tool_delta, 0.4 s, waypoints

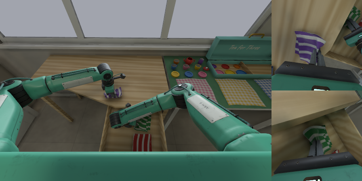R 13 730 304, 57 76 32, 81 -46 -37, 3. L -155 601 430, 4 100 0, 17 -1 -98, 5. Base. Head 0 52. Camera 1394, 0 79 61, 100 0 0

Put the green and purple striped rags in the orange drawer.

R497494504497502499502 L500500500501500501495 B500500500 E499500
